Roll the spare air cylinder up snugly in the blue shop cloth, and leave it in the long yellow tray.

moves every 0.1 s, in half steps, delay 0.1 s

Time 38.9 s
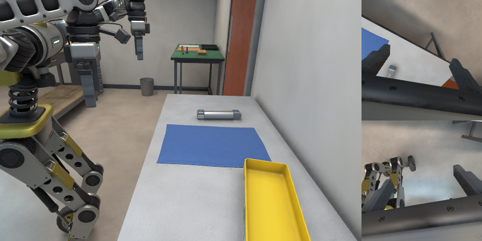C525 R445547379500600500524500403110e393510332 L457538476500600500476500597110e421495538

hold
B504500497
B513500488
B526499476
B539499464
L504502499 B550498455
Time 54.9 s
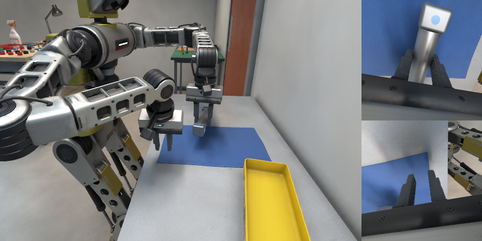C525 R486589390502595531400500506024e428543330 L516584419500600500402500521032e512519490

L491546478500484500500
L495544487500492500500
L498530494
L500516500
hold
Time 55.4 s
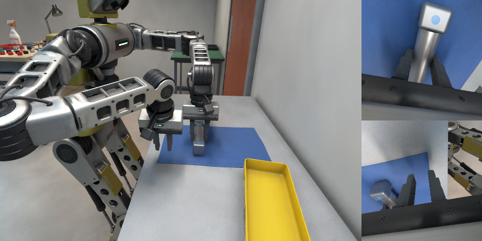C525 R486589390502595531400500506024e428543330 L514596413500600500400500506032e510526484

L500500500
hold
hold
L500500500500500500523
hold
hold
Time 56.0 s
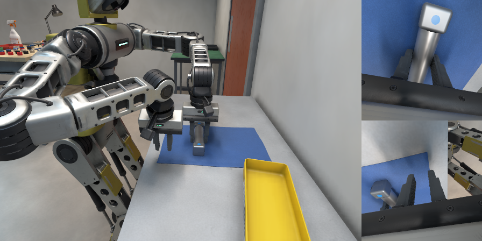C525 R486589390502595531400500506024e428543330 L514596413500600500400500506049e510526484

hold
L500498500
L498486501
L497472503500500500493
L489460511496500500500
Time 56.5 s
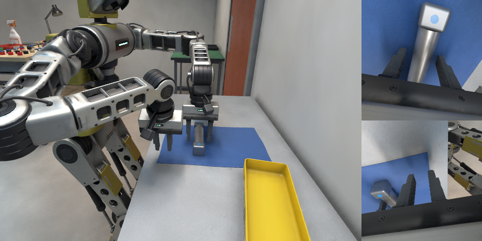C525 R486589390502595531400500506024e428543330 L514594413500600500400500506055e510526484

L479456523491500499486
R501502502 L465468540486500502500
R502506504 L451482554479500502489
R503512507 L442498565477500503500
R504516509 L439510568477500503493
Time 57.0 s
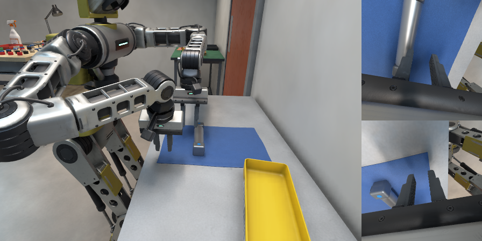C525 R487590391502595531400500506024e428544330 L503586425500599484400501506030e515521504

R504518509 L443526566480500504500
R503520507 L449536562484500502500
R502522506 L461538548487500501500e495522556
R500520504 L474538532492500501500e496518538
R500516500500502500500 L488528518e497516519
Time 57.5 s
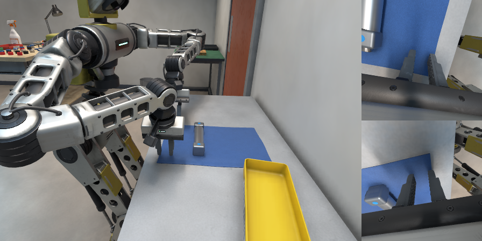C525 R487595393502595531400500506024e429547331 L491594439499595470400500506024e515526521

R500510500 L496518506
R500504500 L498508501
L500504500
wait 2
R500502500
L500504500
R500504500
R501506502 L500506500
hold
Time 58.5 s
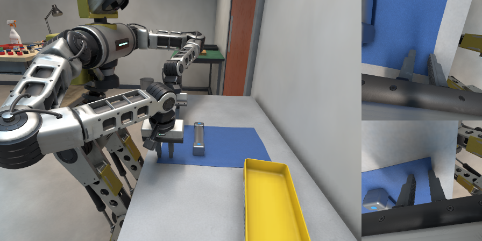C525 R487597393502595531400500507024e429548332 L490597440498595469400500506023e514528523

hold
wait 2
R503506501500500500492 L504506498500500500492
R506506500 L506506498
R509506501500500500490 L510506498500500500493
R511506500500500500493 L513506499
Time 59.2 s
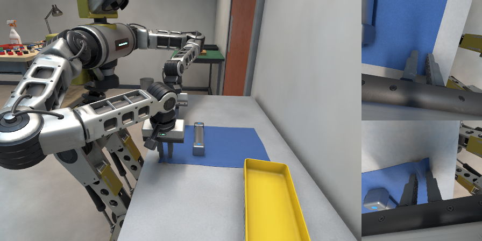C525 R488597393502595531400500506013e430549332 L491597440498595469400500506008e514528523

R510506498500500500493 L513506499500500500495
R510506498 L511508500
R508506499500500500495 L508508499
hold
L504508500
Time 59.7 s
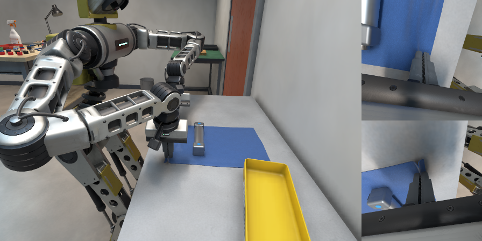C525 R490597393502595531400500506002e431550333 L493597440498595469400500506002e514528524

hold
hold
R506494498 L507496501
R510482498 L512482502
R518464497 L519462499
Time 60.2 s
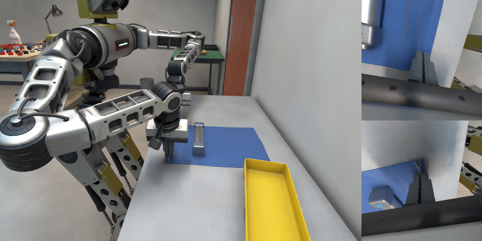C525 R491596393502595531400500506002e432550333 L494596440498595469400500506001e514528524

R524452497 L526450500
R535452496 L536452498
R542458496 L542458498
R548466496 L549466498
R552476496 L555478497
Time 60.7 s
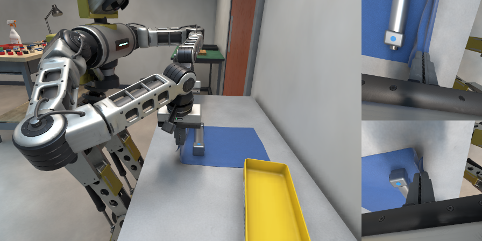C525 R501584392502595531400500506002e443552336 L504584439498595469400500506001e513521527

R557490496 L559492497
R557504496 L559506497
R552518496 L550520497
R545526495 L542528498
R533524495 L532524498
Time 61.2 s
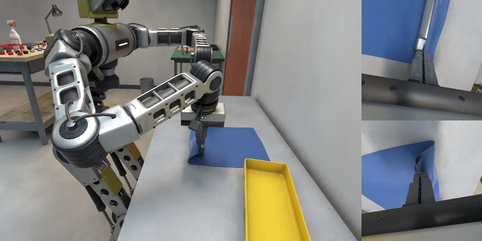C525 R514585391502595531400500506002e453554340 L518585438498595469400500506001e514522527

R521518498499500498516 L521516498500500500518
R516510498 L515510500e501498493
R517504500500500500519 L515504500
R520500501 L520498501
R520496503498500501514 L518494508
